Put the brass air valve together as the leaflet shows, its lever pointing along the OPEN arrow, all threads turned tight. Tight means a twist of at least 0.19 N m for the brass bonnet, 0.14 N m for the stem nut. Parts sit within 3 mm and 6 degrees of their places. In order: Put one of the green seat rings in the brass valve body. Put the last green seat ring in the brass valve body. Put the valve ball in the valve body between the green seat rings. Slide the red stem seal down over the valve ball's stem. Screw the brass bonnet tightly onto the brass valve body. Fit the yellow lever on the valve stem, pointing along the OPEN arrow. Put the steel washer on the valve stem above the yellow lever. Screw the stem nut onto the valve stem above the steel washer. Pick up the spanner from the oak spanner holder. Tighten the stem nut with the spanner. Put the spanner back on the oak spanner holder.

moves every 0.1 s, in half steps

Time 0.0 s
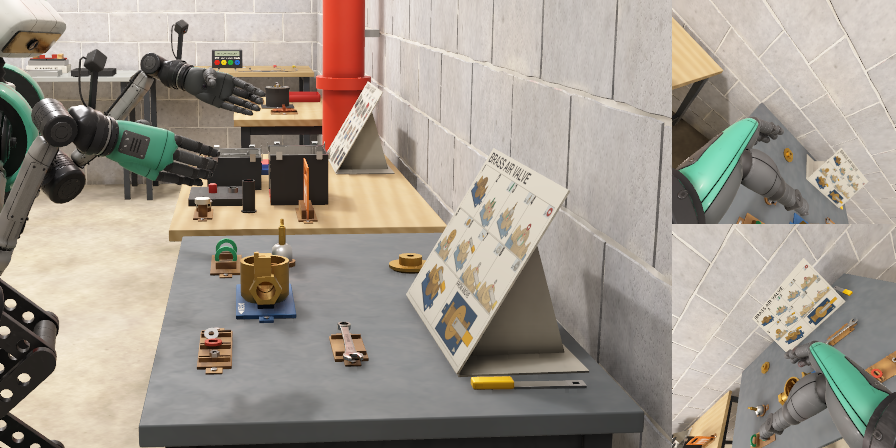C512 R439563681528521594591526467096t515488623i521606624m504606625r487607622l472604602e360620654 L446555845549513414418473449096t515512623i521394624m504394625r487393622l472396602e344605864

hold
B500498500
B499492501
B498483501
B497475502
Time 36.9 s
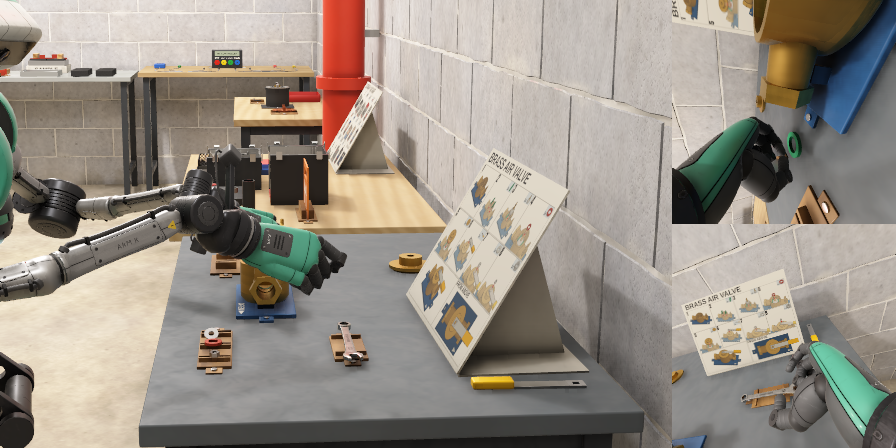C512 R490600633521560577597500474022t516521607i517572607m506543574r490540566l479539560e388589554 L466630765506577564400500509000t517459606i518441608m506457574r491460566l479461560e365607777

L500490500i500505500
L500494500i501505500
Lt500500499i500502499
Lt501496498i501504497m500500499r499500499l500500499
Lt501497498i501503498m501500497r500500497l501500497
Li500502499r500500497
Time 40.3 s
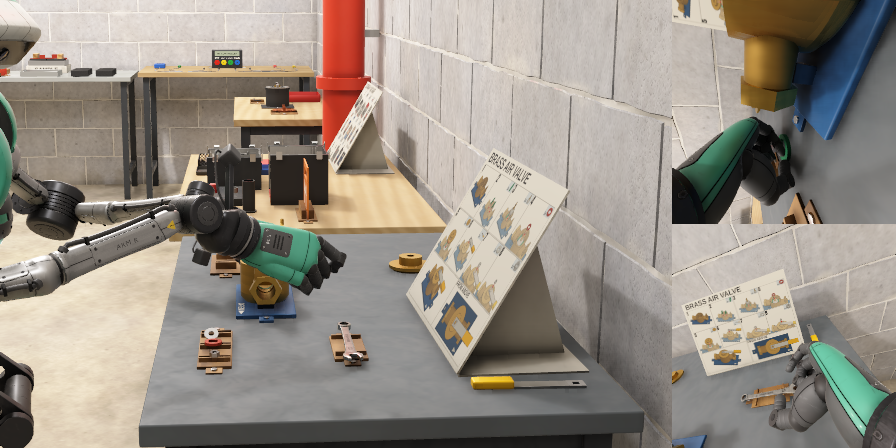C512 R490600633521560577597500474022t516521607i517572607m506543574r490540566l479539560e388589554 L467635765506577564400501509000t517464606i519443608m507456574r490460566l478461559e365607777

Lt500499499i500501499m500500499r500500499
Lt500496498i500502498m500500497r500500497l501500497
hold
Lt500497499i500503499m500500497r500500497
Lm500500497r500500497l500500498
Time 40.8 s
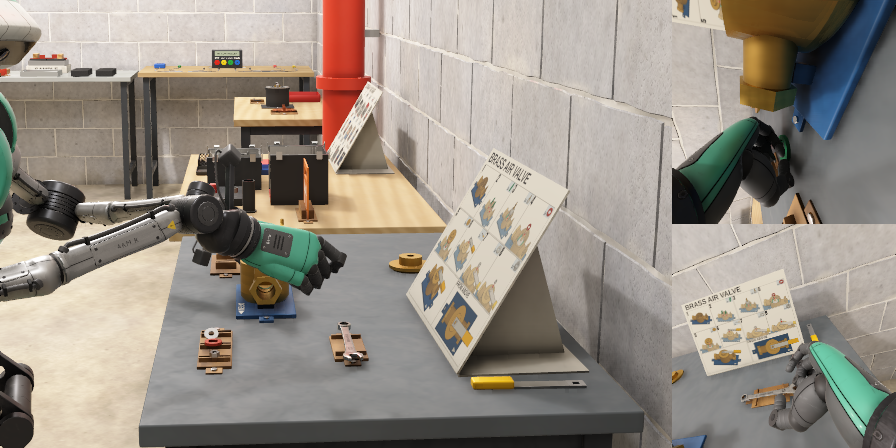C512 R490600633521560577597500474022t516521607i517572607m506543574r490540566l479539560e388589554 L467635765506577564400501509000t517464605i519445607m507456570r491460562l479461556e365607777

Lm500500497l500500498
Lt501498499m500500497r500500497l500500498
Lm500500497l500499498
Lm500500497r499499498
L498500501l500499499
L498498501
L499494503t500497499m500499499r500499499l500499499
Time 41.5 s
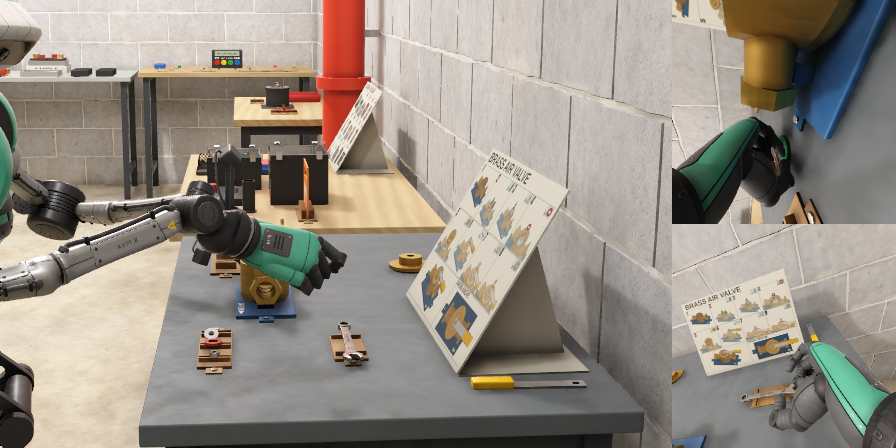C512 R490600633521560577597500474022t516521607i517572607m506543574r490540566l479539560e388589554 L467635765506577564400500509000t518464605i519445607m507456565r490460558l478459553e365607777

L500490500
L500488500t500498500i500502500r500498500
L500490500t500499500i500501500m500501502r500499501l501501501
L500494500i500502500r500500502
Lt500498499m500501502l501501502
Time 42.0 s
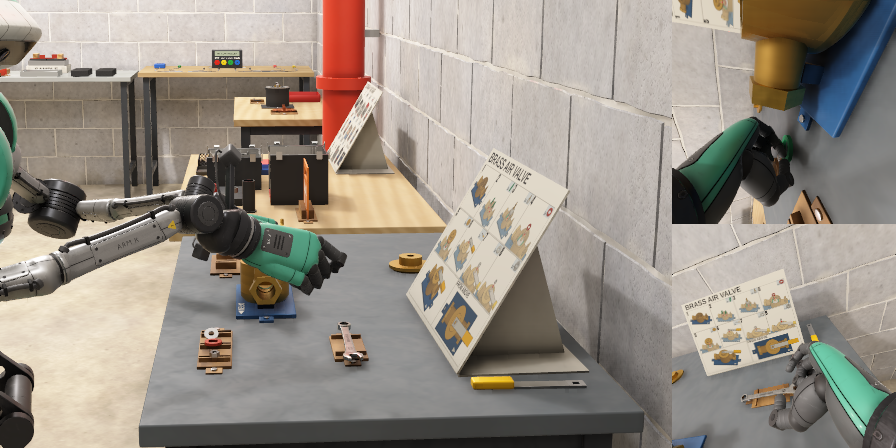C512 R490600633521560577597500474022t516521607i517572607m506543574r490540566l479539560e388589554 L467633766506577564400500509000t517463606i519446607m507456566r490458558l479459553e365607777

Lm500500502
Lr500500501l500500501
Li500502499
Lt500499500
hold
Lt500499500i500502499
Lt500498499m500500499r500500499
Li500502499l500500499
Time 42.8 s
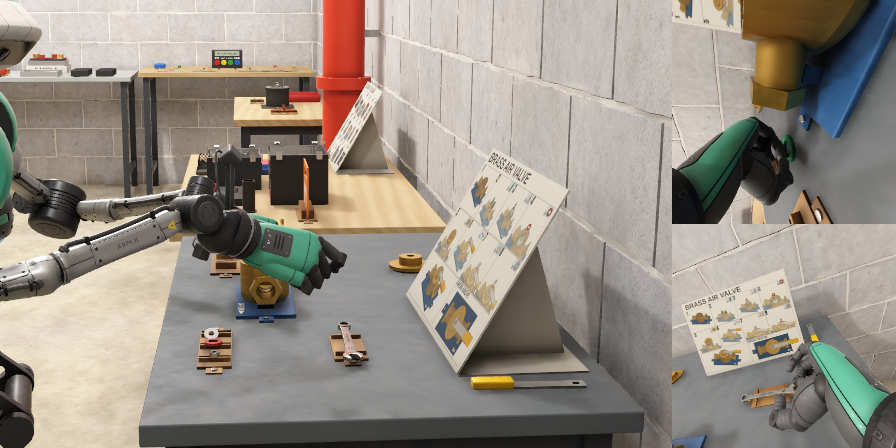C512 R490600633521560577597500474022t516521607i517572607m506543574r490540566l479539560e388589554 L467633765506577564400500509000t517461605i519448607m507456567r490459560l478460555e366607777

L500498500
L500488500496498500500t501500500i500499500m500500501r500500501l501500500
L500480500488494498500t500505502i499494501m499500505r500500502l501501503
L500484500480490498500t500508503i499490501l500500503
L500492500471486497500t500506501m500499504r500500502l500500503
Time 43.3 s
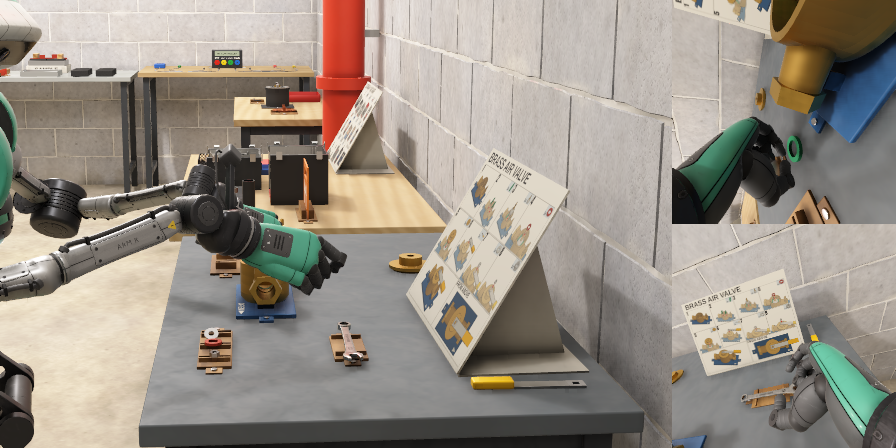C512 R490600633521560577597500474022t516521607i517572607m506543574r490540566l479539560e388589554 L467630765503583555400502503003t518466607i518441608m506456572r490459562l479460557e366607777

L500496500468484496500m500500502r500500502l500500502
L501496502468484496500m500500502l500500502
L501496502466484497500r500500502
L500496500466484497500m500500501l500500501
L500498500466484497500
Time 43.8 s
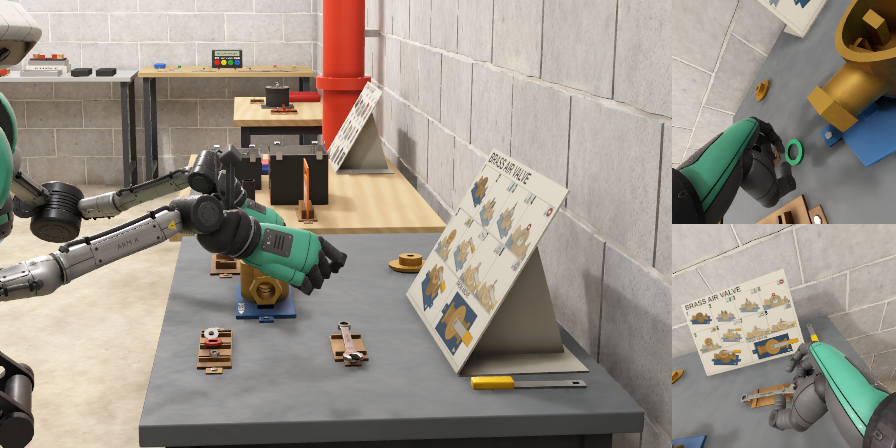C512 R490600633521560577597500474022t516521607i517572607m506543574r490540566l479539560e388589554 L467630764500595530401503489006t518468606i518438608m506456574r490459564l478460559e366608776

L498498501468484496500r500501501l501501501
L498498501470484496500
L498498501472486497500r500501501
L500498500478490499500
L500498500485494500500
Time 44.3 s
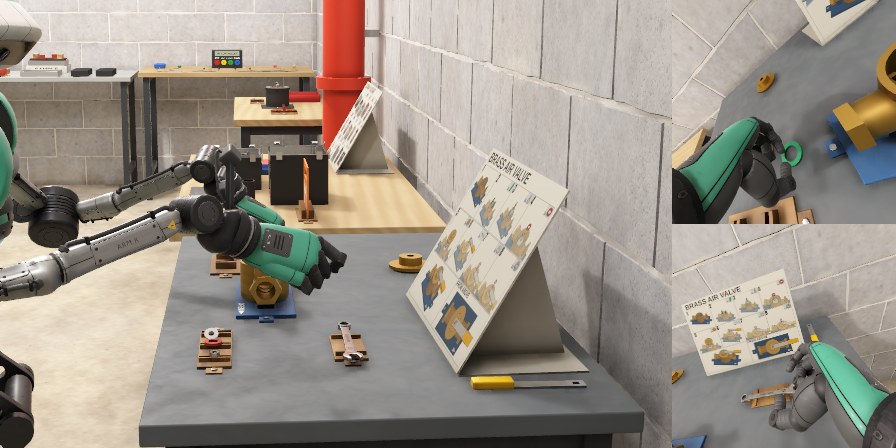C512 R490600633521560577597500474022t516521607i517572607m506543574r490540566l479539560e388589554 L466630763500600503403501476006t518468606i518438608m506456574r490460566l479461560e364610775

L500500500493496499500
hold
L500500500500500500500
hold
R500500500
Re501492497 L500500500e497492503
R500502500 Le494488502
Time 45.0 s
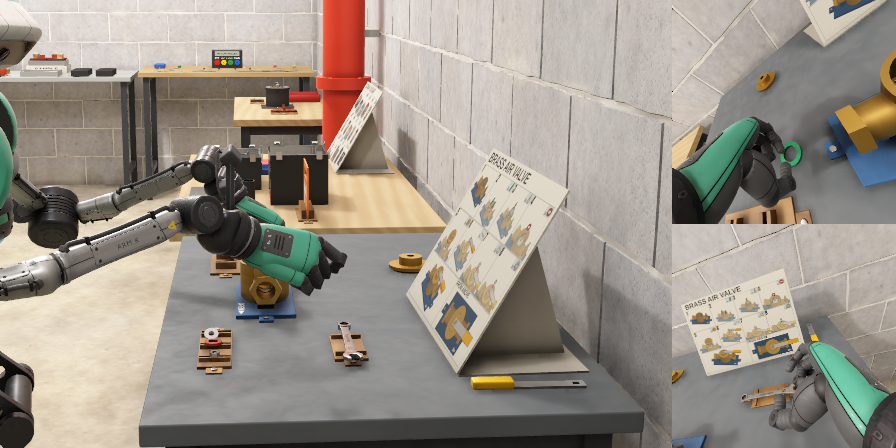C512 R490600633520560577597500474022t516521607i517572607m506543574r490540566l479539560e388588554 L466630763500600500403500474006t518468606i518438608m506456574r490460566l479461560e364610775

Re498486501 L498500501e493484499
R500502500e497486503 L498504501e491480493
Re495482504 Le490474491
Re493480505 Le489470490
Re492480508 Le489468490
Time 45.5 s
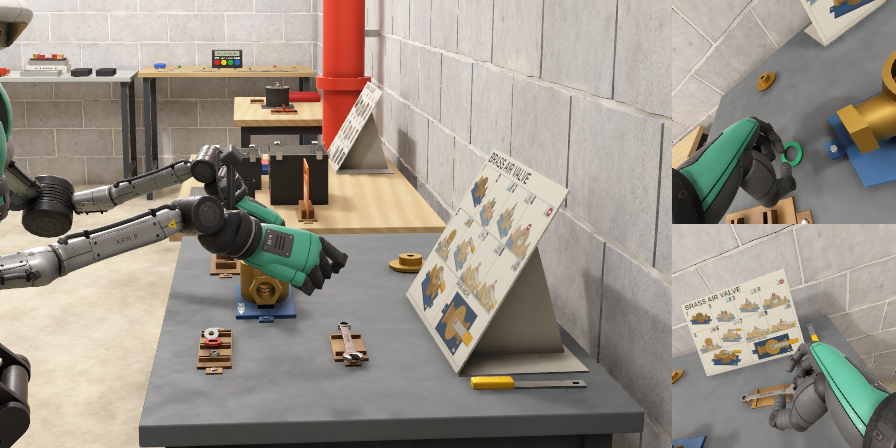C512 R491601633520560577597500474022t516521607i517572607m506543574r490540566l479539560e387584554 L467630763500600500403500474006t518468606i518438608m506456574r490460566l479461560e362604773

Re491480508 Le488466488
Re491480510 Le488464488
Re491478510 Le488464488
Re493478509 L498500501e491464489
Re493478509 Le491466489
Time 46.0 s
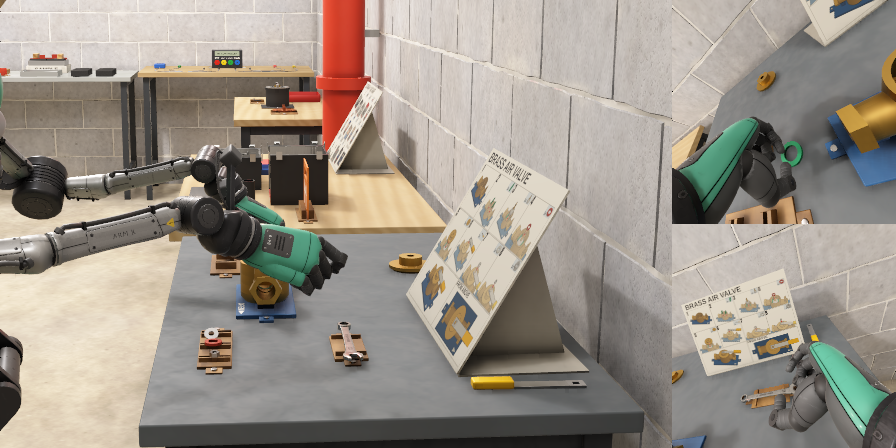C512 R491601633520560577597500474022t516521607i517572607m506543574r490540566l479539560e385578557 L466630763500600500403500474006t518468606i518438608m506456574r490460566l479461560e359594770

R500500500e493480509 Le493468490
Re495482509 L500498500e496470491
Re495484509 Le496476491
Re496486506 Le497482493
R500498500
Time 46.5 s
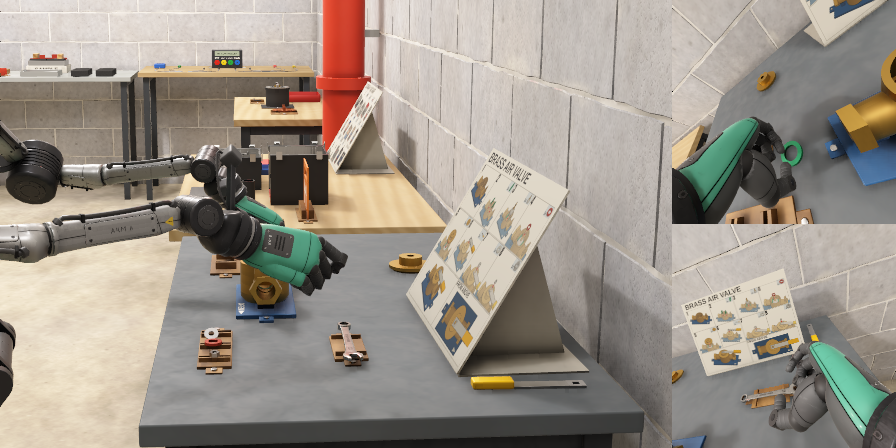C512 R491601633520560577597500474022t516521607i517572607m506543574r490540566l479539560e384573559 L466630763500600500403500474006t518468606i518438608m506456574r490460566l479461560e358587768

Re499496503 L500498500e499492498
hold
hold
hold
hold
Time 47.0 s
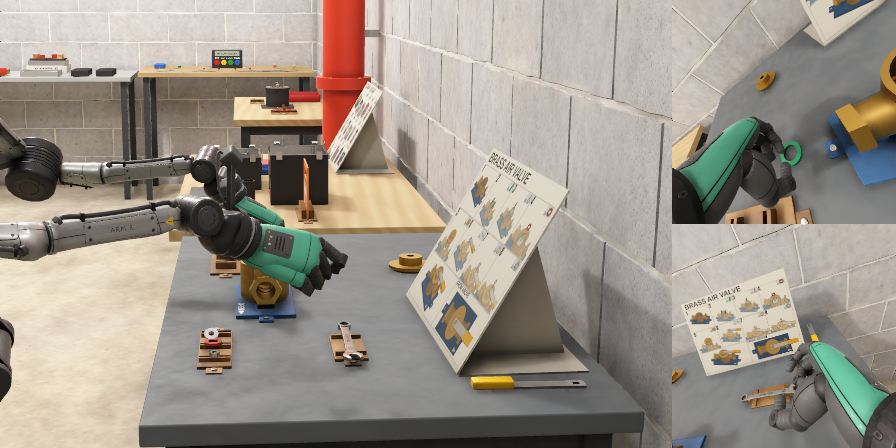C512 R491601633520560577597500474022t516521607i517572607m506543574r490540566l479539560e384572559 L466630763500600500403500474006t518468606i518438608m506456574r490460566l479461560e358586767

hold
L497510499
L495520498
L495522498
L497518499
L499516498
